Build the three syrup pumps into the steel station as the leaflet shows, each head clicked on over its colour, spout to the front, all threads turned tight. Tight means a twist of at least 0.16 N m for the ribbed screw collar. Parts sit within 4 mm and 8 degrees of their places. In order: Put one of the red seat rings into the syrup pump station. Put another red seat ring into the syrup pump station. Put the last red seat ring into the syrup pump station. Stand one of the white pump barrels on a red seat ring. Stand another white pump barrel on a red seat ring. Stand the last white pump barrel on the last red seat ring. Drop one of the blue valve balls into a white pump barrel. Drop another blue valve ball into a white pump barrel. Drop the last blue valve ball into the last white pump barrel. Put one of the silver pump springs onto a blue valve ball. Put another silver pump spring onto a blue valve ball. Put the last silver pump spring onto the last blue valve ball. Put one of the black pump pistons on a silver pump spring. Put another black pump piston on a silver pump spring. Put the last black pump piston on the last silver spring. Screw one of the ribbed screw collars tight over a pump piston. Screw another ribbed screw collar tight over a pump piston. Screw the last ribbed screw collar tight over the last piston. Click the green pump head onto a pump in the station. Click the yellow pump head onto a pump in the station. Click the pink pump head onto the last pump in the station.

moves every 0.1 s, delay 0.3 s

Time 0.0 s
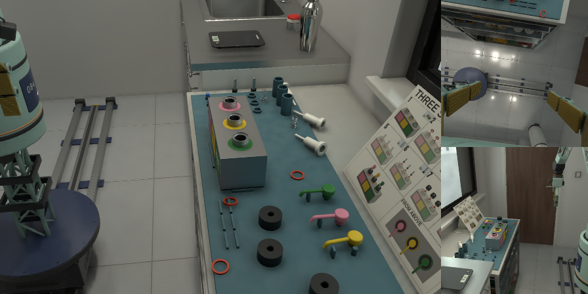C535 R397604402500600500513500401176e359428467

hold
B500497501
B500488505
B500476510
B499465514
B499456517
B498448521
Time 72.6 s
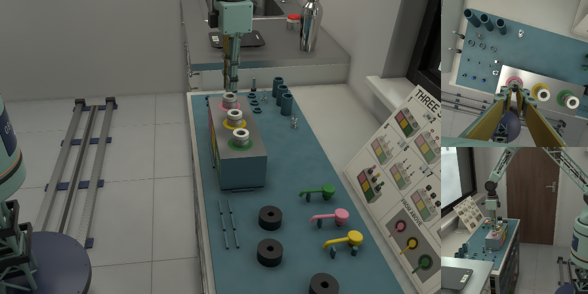C535 R506629513500600500524500403012e437450500

R499503500
hold
hold
hold
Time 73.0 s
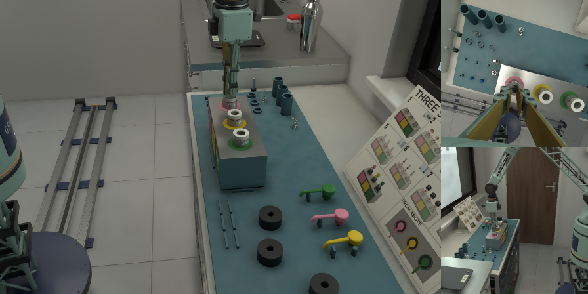C535 R506634513500600500524500403012e439453500

R501500500500500500512
hold
R500500500
hold
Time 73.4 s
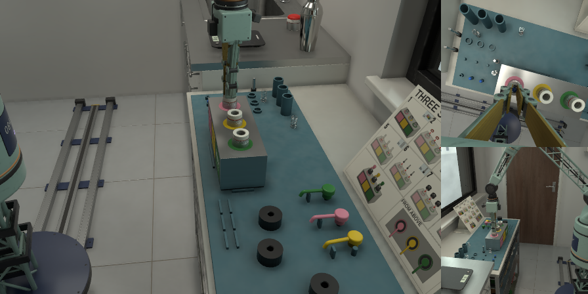C535 R506634513500600500524500403012e439453500

hold
hold
R496493511
R492487523
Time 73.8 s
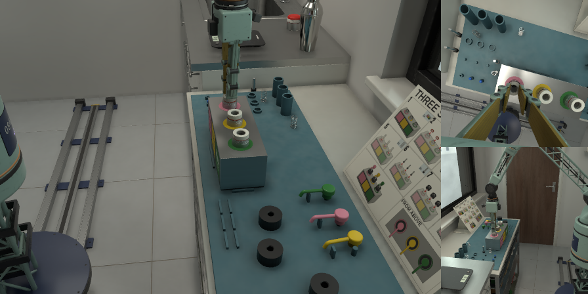C535 R506633513500600500524500403024e439452500

R487492537500499500503
R484503546
R483512551
R483514551
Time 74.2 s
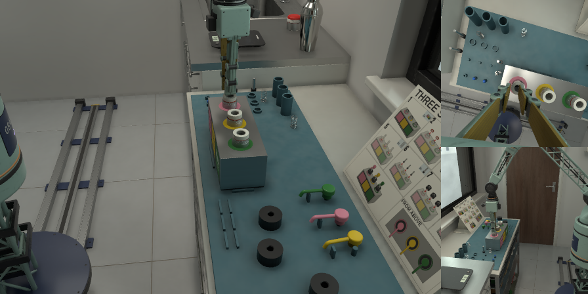C535 R504630520501600500524500403024e435450506

R484518548
R484523547501499501500
R484528545
R486532540
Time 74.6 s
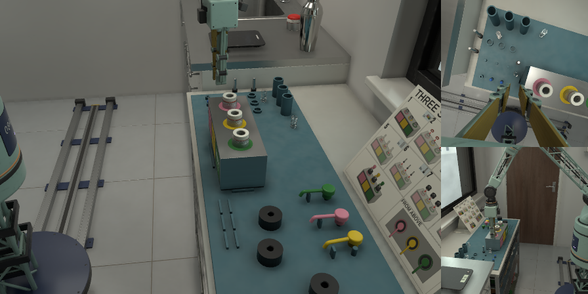C535 R497635541501600499525499403027e434454521

R491532527
R495529514
R499520505
R500511501
